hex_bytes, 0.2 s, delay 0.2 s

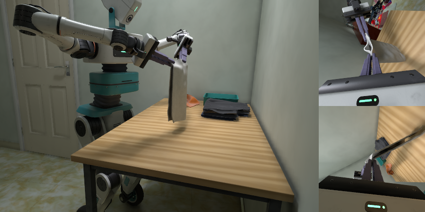R 50 17 961, 77 31 55, -52 81 28, 6. L 114 14 1047, -9 50 -86, -39 78 49, 6. Base. Camera 1120, 0 22 98, 100 -2 0

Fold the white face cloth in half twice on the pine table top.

800800800800800800F2D800800800800800800F5C800800800
